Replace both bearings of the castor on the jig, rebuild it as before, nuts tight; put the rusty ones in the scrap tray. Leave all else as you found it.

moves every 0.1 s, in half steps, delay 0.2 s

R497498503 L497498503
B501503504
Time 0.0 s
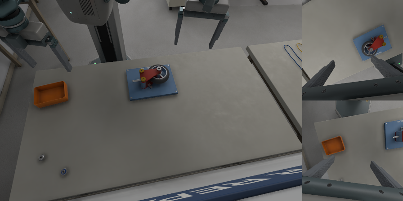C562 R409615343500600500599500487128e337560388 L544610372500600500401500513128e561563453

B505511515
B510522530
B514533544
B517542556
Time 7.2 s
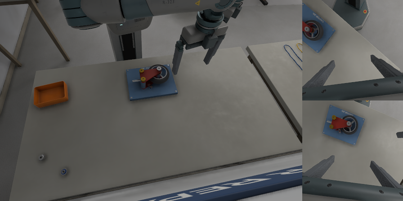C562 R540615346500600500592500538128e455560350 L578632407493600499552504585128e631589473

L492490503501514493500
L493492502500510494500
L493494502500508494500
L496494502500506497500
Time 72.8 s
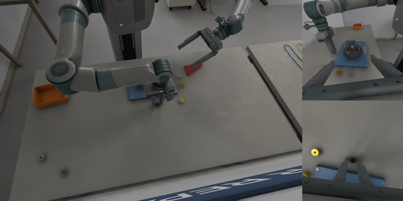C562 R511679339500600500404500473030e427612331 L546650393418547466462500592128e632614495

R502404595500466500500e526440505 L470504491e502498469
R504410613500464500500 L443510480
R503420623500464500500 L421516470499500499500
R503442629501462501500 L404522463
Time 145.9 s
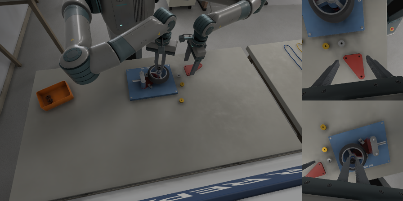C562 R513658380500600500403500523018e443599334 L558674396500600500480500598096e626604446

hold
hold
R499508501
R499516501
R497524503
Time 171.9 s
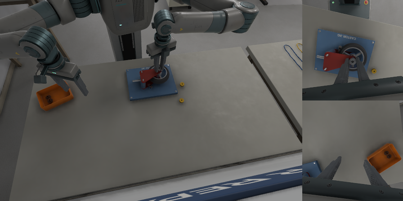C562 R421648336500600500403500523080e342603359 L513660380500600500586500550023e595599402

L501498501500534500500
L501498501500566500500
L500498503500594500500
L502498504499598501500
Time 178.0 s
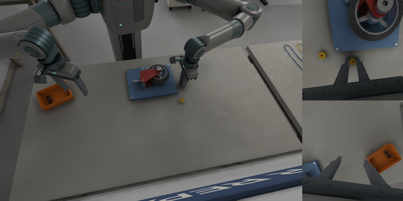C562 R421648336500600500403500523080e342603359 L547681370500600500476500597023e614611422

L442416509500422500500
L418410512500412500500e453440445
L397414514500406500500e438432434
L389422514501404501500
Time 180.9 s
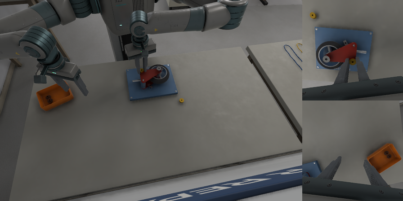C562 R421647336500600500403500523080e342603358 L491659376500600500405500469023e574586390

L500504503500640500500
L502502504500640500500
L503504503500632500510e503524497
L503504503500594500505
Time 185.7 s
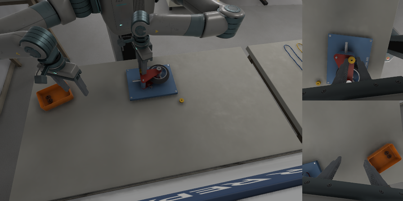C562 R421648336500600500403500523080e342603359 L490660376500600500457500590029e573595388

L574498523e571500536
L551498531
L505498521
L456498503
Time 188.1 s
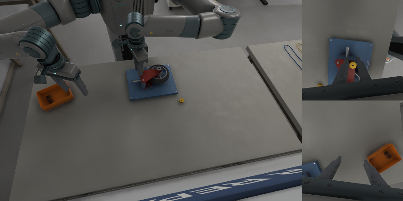C562 R420648336501600500403501523080e342603359 L488660374501600500457500590028e571594387

L502500507
L482500499
hold
hold
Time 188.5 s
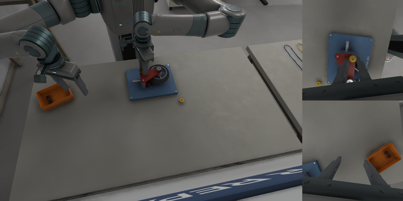C562 R421647337500600500403500523080e342603358 L493660376499600500457500590028e577595389

hold
L502498504500500500472
hold
L501500501
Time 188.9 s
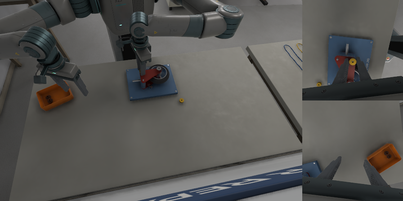C562 R420648336500600500403500523080e342603358 L490660376500600500457500590028e574595388

hold
L501500501500508500500
L501500501500546500500
L501500501500592500500e499508499
L501500501500624500500
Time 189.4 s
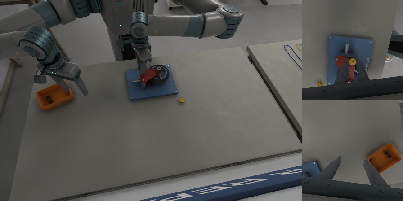C562 R421648336500600500403500523080e342603358 L491660376500600500459500591022e574595388

L501500501500638500500
L501500501500642500500
L501500501499644501500
L501500501499644501500
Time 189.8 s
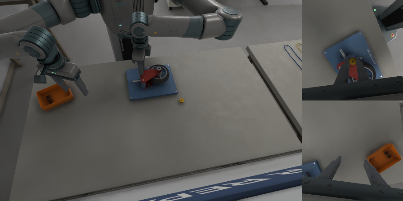C562 R420648336500600500403500523080e342604358 L491660376500600500526500596022e574597388

L499500501499638501500
L500500503500598500500
L500498503499554499500
hold
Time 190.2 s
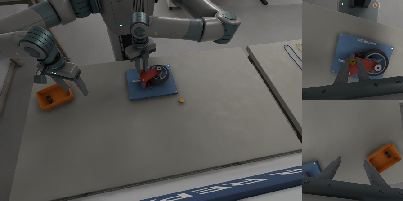C562 R421648336500600500403500523080e342603358 L491660376500600500588500547024e574601388

hold
hold
L500498503500536500500
L500498503500568500500
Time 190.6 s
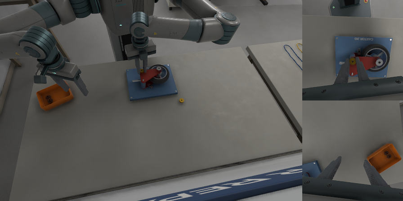C562 R421648336500600500403500523080e342603358 L491660376500600500594500535022e574601387

L500498503500596500500
L500498503500598500500
L500498503500572500500
hold
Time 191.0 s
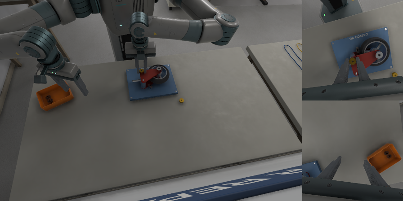C562 R421648336500600500403500523080e342603358 L491660376500600500600500500024e574602387

hold
hold
hold
L500500503500502500517
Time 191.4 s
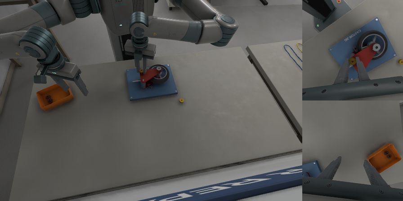C562 R421648336500600500403500523080e342603358 L491660376500600500597500477023e573604387

hold
hold
hold
hold
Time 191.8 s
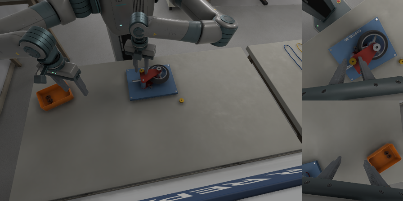C562 R420648336500600500403500523080e342603358 L490660376501600500597500476040e573604387

hold
hold
hold
L503498503
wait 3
L501486501
L504474501499498501500
L519462491499484501500
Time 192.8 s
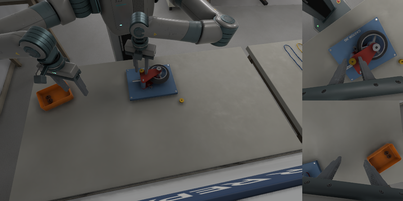C562 R421648336500600500403500523080e342603358 L491660376500600500597500476040e573604387

L542460479500464500500e536472520
L573476459500436500500e555480532
L598498444500412500500e572496543
L615522435500398500500e578514548
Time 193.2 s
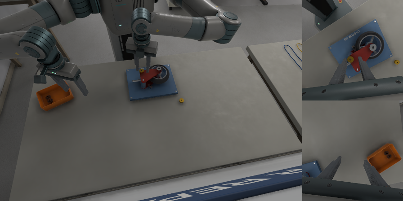C562 R420648336500600500403501523080e342603358 L493655374500600500599500484040e576600388

L618534432500394500500e573518548
L615544435500394500500
L612550435499394499500
L611554436499392499500
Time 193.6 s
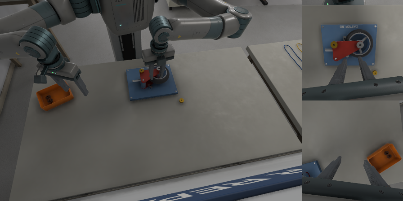C562 R421648336500600500403500523080e342603358 L512657364500600501592500540040e589601397

L609556438499392499500
L598552444499394499500
L586546451499396499500
L561534467499410499500e513516512
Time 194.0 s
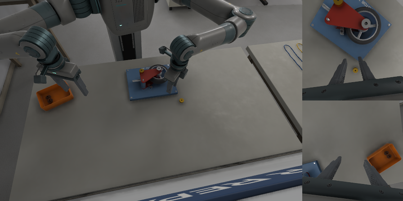C562 R421648336500600500403501523080e342604359 L531667352499600501549500587040e598606404

Re501496499 L540524480499428499500
L519512491499456499500
L508504497
hold
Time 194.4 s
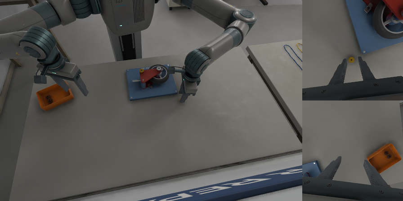C562 R421648336500600500403500523080e342604359 L544674345499600501494499600040e602610407

hold
hold
hold
hold
hold
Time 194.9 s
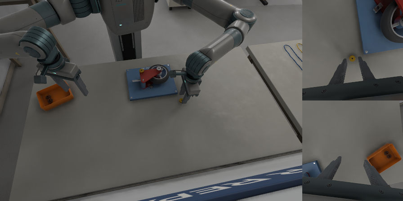C562 R421648336500600500403500523080e342603359 L545675345500600500485500599040e602610407

hold
L499504501
L497512500
L497522500
L499526501
L500524503
L500520503
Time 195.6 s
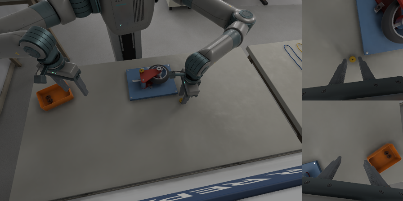C562 R421648336500600500403500523080e342603359 L544676344500600500485500599040e601611407

L502512504
L500506503
L501502501
L501500501
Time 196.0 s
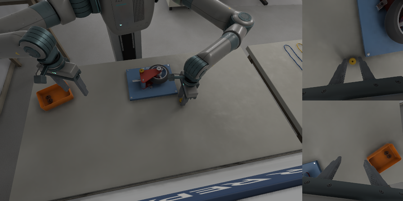C562 R421648336500600500403500523080e342603359 L544680344500600500485500599040e601613407

L501500501499500501460
L500498503
hold
L500498503500500500500
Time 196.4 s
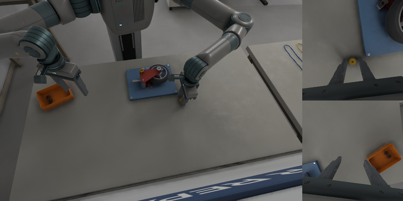C562 R421648336500600500403500523080e342603359 L544681344500600500485500599031e601613407

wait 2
L500484503500496500500
L496470504500488500500
L476448511500460500500
L451434520500430500500
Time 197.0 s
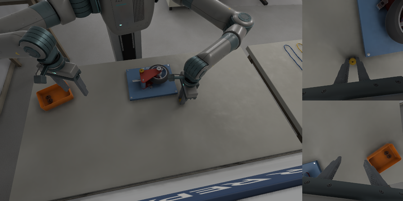C562 R421648336500600500403500523080e342603359 L544681344500600500485500599024e601613407

L423428530500408500500
L404434539500400500500
L393442542500398500500
L391444544501398501500e445460457
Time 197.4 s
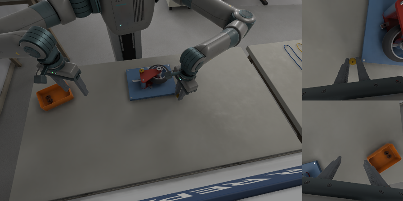C562 R421648336500600500403500523080e342603359 L537671347500600500452500588024e599608405

L390446545501398501500e441420461
L387444545501396501500e435402464
L389450547501394501500e428408466
L391464544500392503500
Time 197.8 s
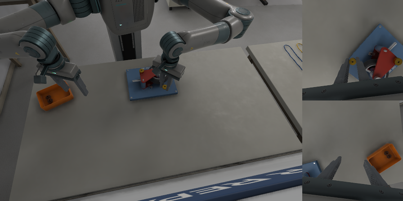C562 R421648336500600500403500523080e342603359 L518661353500600499410501544024e590600397

L405482538500392503500
L432502529500404503500
L460512520501422501500
L482512511500452500500
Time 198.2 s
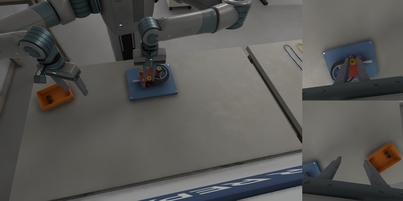C562 R420648336500600500403500523080e342603359 L498654360501600499402500482024e577587391

hold
hold
hold
hold
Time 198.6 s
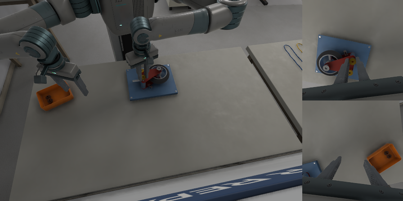C562 R421648336500600500403500523080e342603358 L493656363501600500414501448024e573586389

L501504501
L501512501
L503518503
L503516503500500503500
L501510501
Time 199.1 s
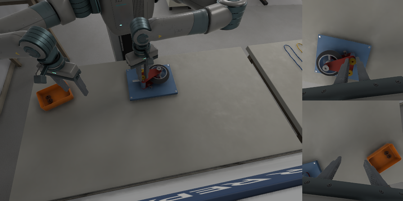C562 R421648336500600500403500523080e342603359 L493657362501600500414501448024e573586389

hold
L500502503
hold
hold
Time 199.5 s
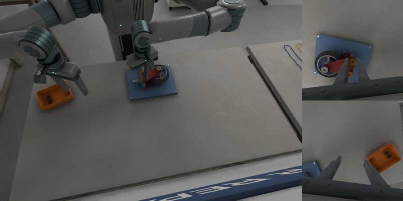C562 R421648336500600500403500523080e342603359 L493659362500600500414500448024e574588389

L500502503500546500500
L500502503500594500500e500514497
L500502503500628500500
L500502503500638500500
L501502501500638500500
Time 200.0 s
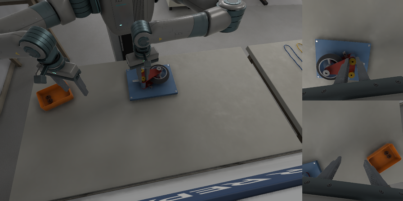C562 R421648336500600500403500523080e342603359 L493659362500600500405500469024e574589389

L501502501500640500500
L501502501500640500500e503522497
L503502503500632500510
L503502503500592500504
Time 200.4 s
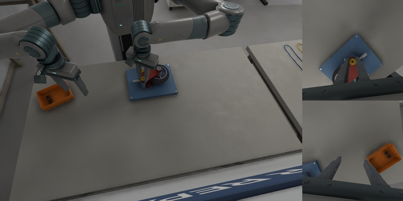C562 R421648336500600500403500523080e342603359 L493659362500600500412500548024e574593388

L501500501500548500500
hold
L503498506
L520500513
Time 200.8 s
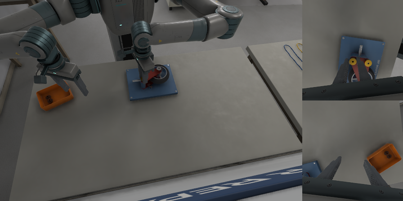C562 R421648336500600500403500523080e342603359 L493660362500600500456500590028e574595388

L536500520
L526500522
L502498515
L457498496
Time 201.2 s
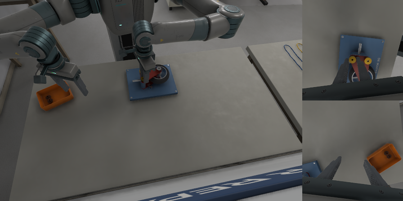C562 R420648336500600500403501523080e342603359 L496660364500600500457500590028e577595389

L430498476
L442498468
L484498477
L541498500
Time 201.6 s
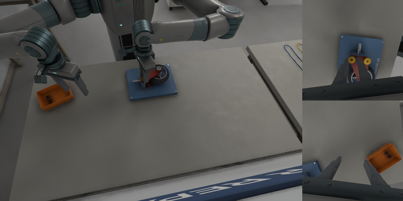C562 R421648336500600500403500523080e342603359 L493660363501600500457500590029e573595387

L574498523e574502535
L558498535499500501500
L519498526
L462498503
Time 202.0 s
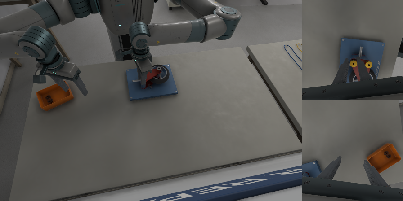C562 R420648337501600500403501523080e342603359 L493660362500600501457499590029e575596388

L428498480
L442498471
L485498478
L543498501
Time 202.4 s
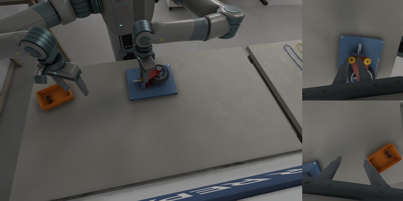C562 R421648336500600500403500523080e342603359 L493660363500600500457500590028e573595388

L574498523
L558498535
L518498525
L461498504
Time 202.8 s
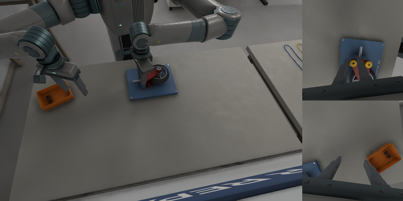C562 R420648337501600500403501523080e342603358 L494660362499600501457499590029e575596388

L427498481
L445498471e441494472
L485498478
L543498501
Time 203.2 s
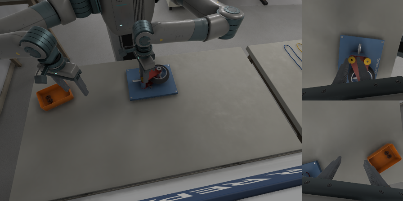C562 R421648336500600500403500523080e342603359 L492660363500600500457500590029e573596387

L574498523
L559498533
L518498525
L461498504
